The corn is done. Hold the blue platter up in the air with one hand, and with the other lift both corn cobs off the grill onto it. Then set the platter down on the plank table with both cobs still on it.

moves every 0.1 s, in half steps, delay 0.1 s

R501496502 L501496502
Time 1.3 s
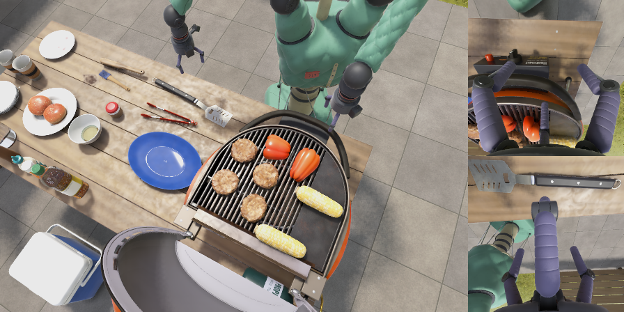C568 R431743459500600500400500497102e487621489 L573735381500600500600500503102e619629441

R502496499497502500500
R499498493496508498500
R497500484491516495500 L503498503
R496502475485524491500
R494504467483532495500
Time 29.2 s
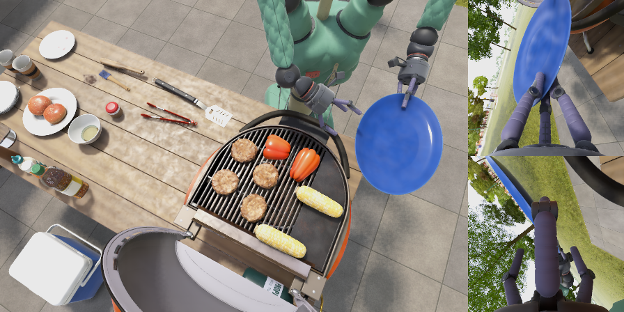C568 R571708364578544456460590519102e507632461 L623715379466528410425550544012e654627485

R461494436524528530500
R464494429525530531500
R464494429523532532500
R465494428522532531500
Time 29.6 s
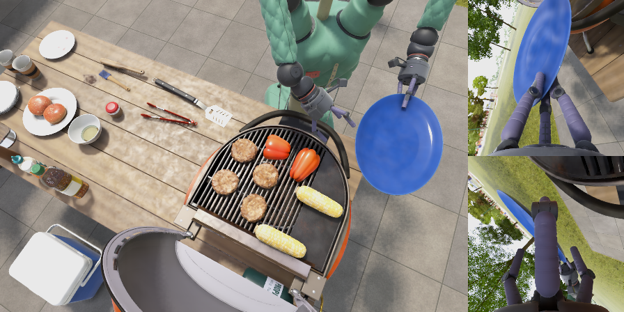C568 R565708354563562453451578538102e508627456 L623715379465528410425549544012e654627485

R464494429522532531500
R464494429524532530500
R464494429525532531500
R461494429525532531500
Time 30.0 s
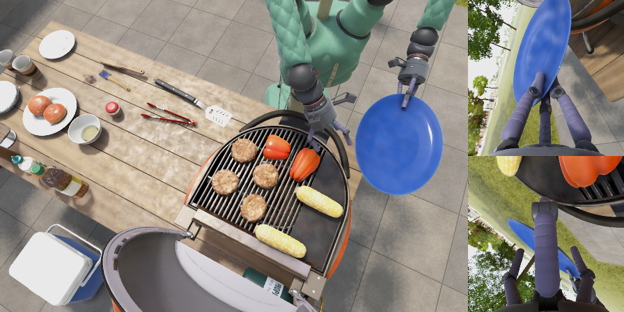C568 R560708342544577454447564555102e512627447 L623715379465528410425549544012e654627485

R459494430523532532500
R459494430523532532500
R461494432523532532500
R461496432523532532500
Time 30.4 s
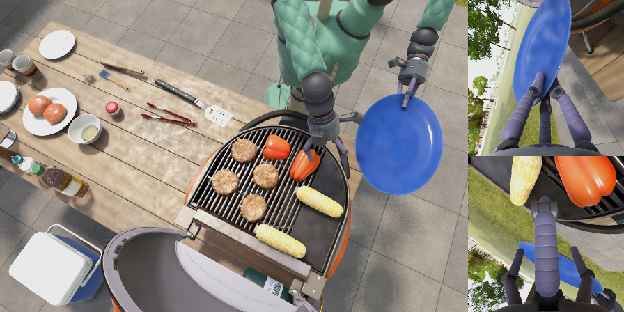C568 R554707331523589460448546572102e518632436 L623715379465528410425549544012e654627485

R460506427520528528500
R460516422516522523500
R461534419511516517500
R461546419
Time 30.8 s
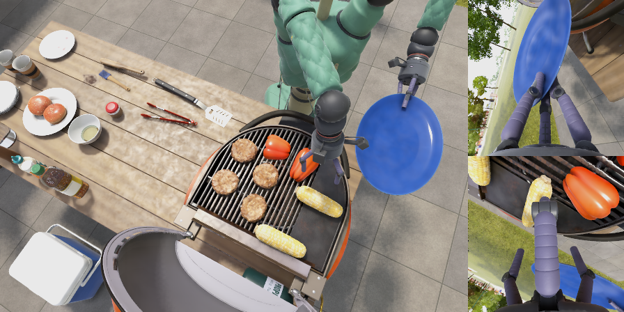C568 R548709319504595469453530583102e526645421 L623715379465528410425549544012e654627485

R468546431
R473536447
R483522470
R492508486
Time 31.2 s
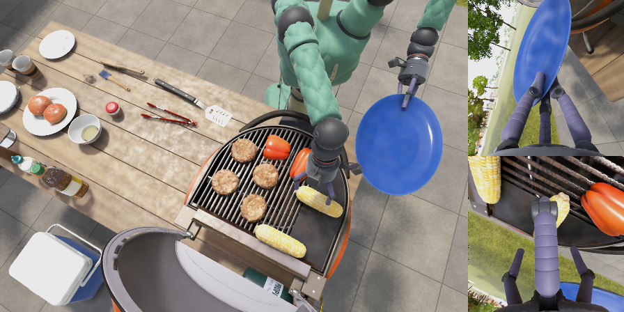C568 R543716307500596471455526585102e530659412 L623715379465528410425549544012e654627486

hold
hold
hold
hold
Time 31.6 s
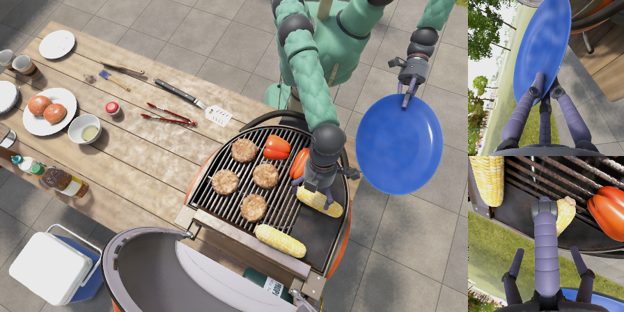C568 R542717306500595470455527585102e530660411 L623715379465528410425549544012e654627486

hold
hold
R498498504
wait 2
R500510503
R503524500501498502500
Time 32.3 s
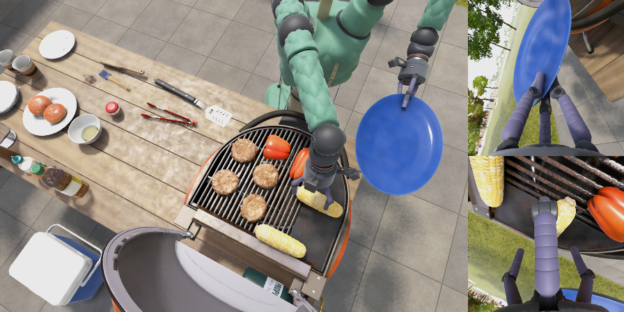C568 R542717306500595470455527585102e530660411 L623715379465528410425549544012e654627485

R507546497
R511562494504496502500
R512568493
R511566494
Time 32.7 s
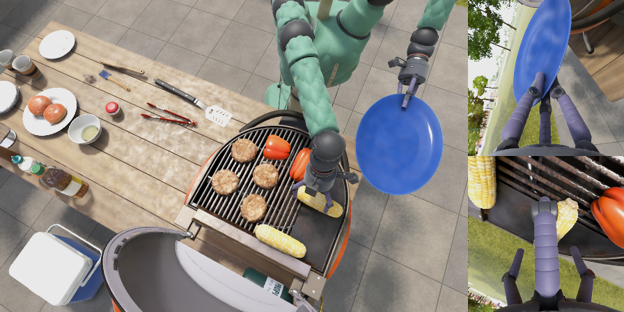C568 R544726305500596472453525585102e531665409 L623715379465528410425549544012e654627485

R506554495501498502500
R504544499
R500526500
hold
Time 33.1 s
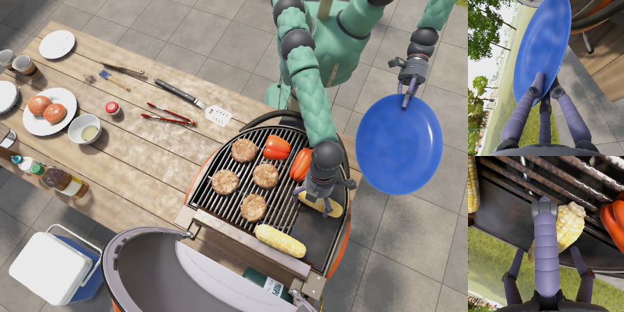C568 R545734304499596473452524585102e532670407 L623715379465528410425549544012e654627486

hold
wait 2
R501498504500500500460
R501496504500500500460
R498496504500500500460
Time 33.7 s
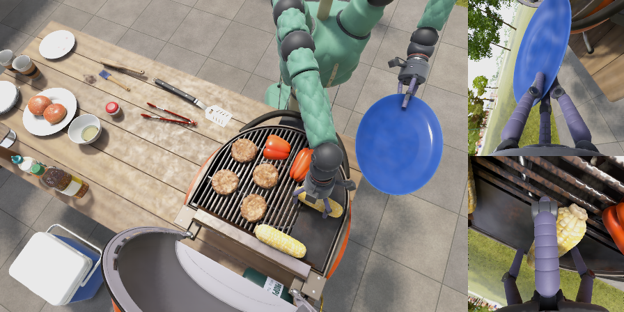C568 R545735304499596473452523585101e532671407 L623715379465528410425549544012e654627486

R498496504
R498496504500500500462
hold
hold
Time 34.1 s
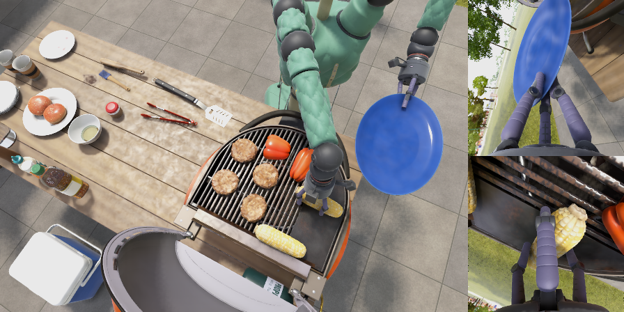C568 R545735304499596473452523585073e532671407 L623715379465528410425549544012e654627485

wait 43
R498488504
R499472506
R499444506 L498492501492500506500
R499410508 L500492503491500508500
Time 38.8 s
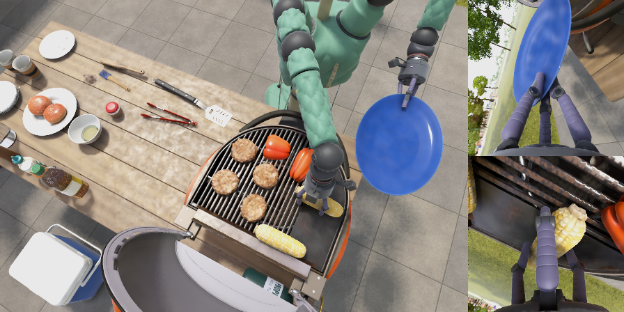C568 R545733304499596473452523585073e533670407 L623715379465528410425549544012e654627485

R507388515 L498492504491500508500
R522378524499498498500 L500492503491500508500
R543378532499496498500
R566388544500494500500
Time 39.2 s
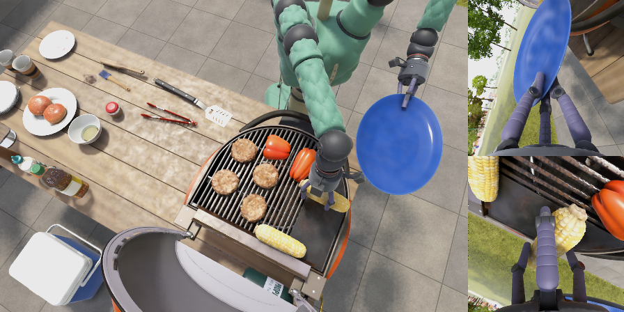C568 R548715306500596472452524584073e535664409 L623715379465526410424547544012e654628485

R584398553500494500500
R597408560500492500500 L500490503493500503500
R605420564500492500500
R609436566500492500500
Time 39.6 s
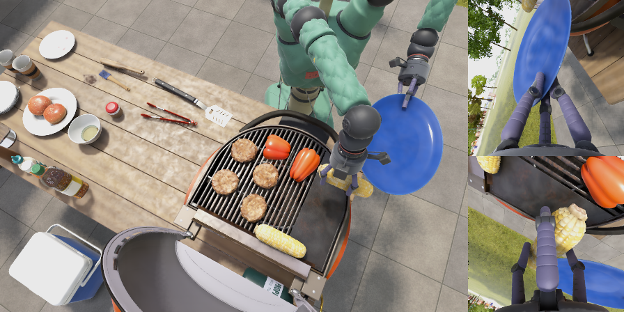C568 R562701314500596472448524582073e540653415 L623714379465526410423547544012e654627485

R614454568500490500500
R618470570502490499500
R623484573500490497500
R626494573500490497500
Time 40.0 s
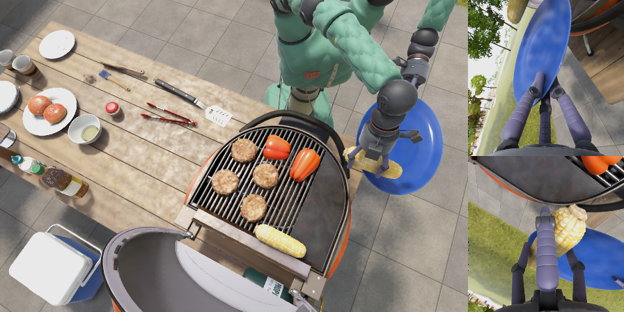C568 R581696324502596473444523580073e546645421 L623714379465526410423547544012e654627485

R624498572499490498500
R619500569500490500500 L497492503
R603500561500492500500
R581500550502494499500
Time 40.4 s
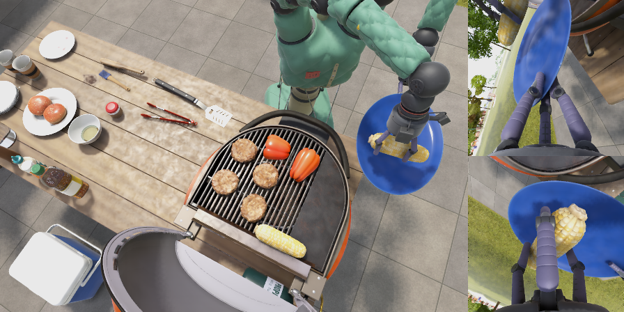C568 R600696334503596473440524576073e554642427 L623715379465526410423547544012e654627485

R553498534
R528496522
R512496511499498498500
hold
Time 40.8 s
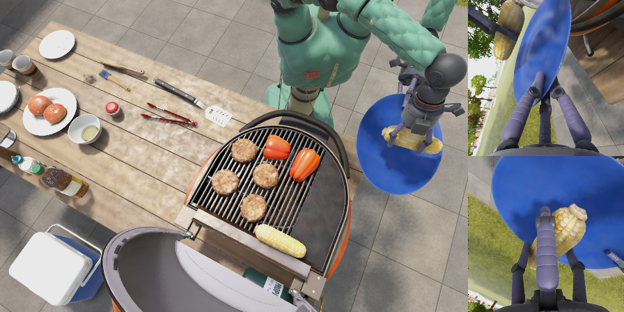C568 R608697338504596473439524576073e557641428 L623715379464526410423547544012e654628485

R498494504
hold
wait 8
R494512505
R491528505500502500500
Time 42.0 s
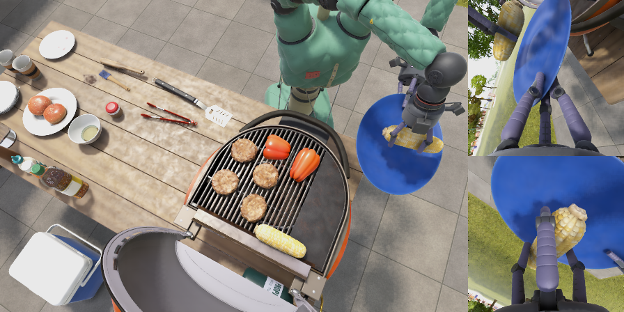C568 R608697338504596472439524575073e556641428 L623715379465526410423547544012e654627485

R487548506500504500500
R487554506500506500500
R489552506
R494540505
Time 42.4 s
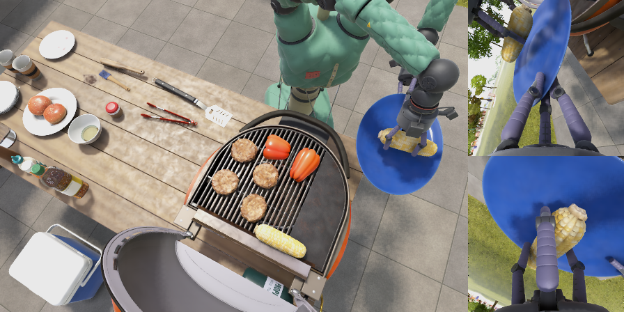C568 R606704339503596473440524577073e555642428 L623715379465526410423547544012e654628485

R495524504
hold
hold
hold
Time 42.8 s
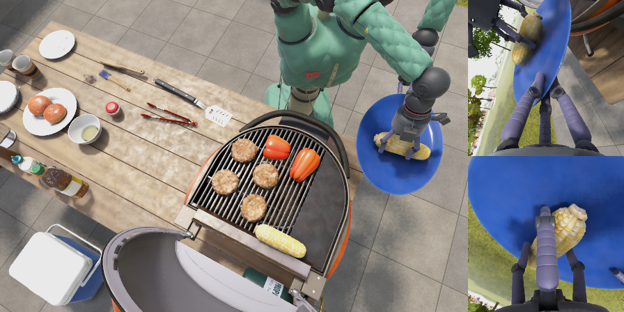C568 R606709339503596473441524577073e555642428 L623715379465526410423547544012e654628485

hold
R498494504
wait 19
R497494503500500500529
hold
hold
hold
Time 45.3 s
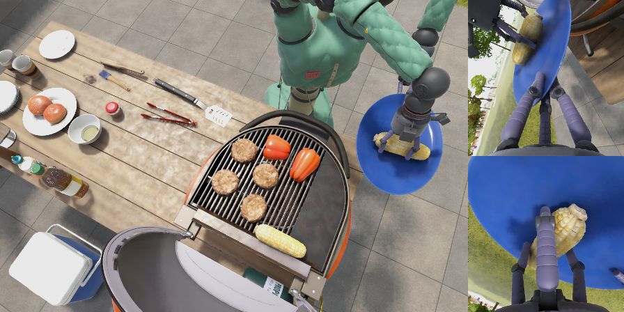C568 R606709339503596473441524577080e555642428 L623715379465527410423547544012e654627485

R498498504
hold
R498490504
R497476505
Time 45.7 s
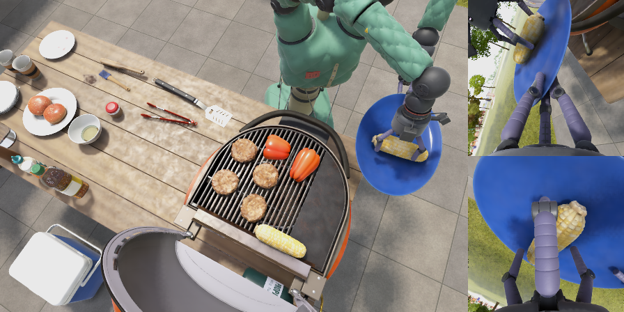C568 R606709339503596473441523577102e555642428 L623715379465528411424547545012e654627485

R496452508499500498500
R495424509
R483412504497504497500
R463420492495512497500
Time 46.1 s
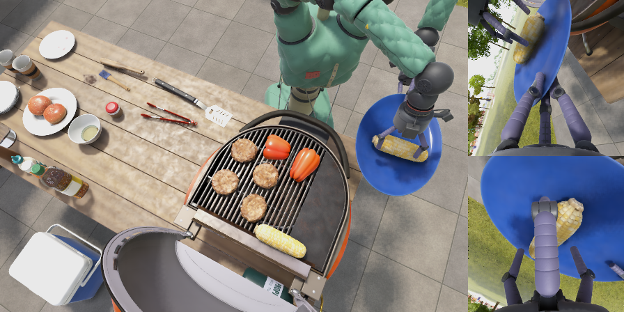C568 R605702339503596472441524577102e554639429 L623715379465528411424547545012e654627485

R437446473489522496500
R411476456485532494500
R394498441482538494500
R383512435479542493500
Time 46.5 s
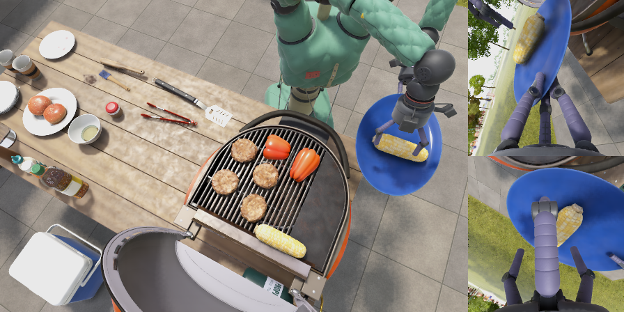C568 R596694335502594467451530582102e548637430 L623715379465528411424547545012e654627485

R380514430478544492500
R378518431478544492500
R378516431477544493500
R377518432477544493500
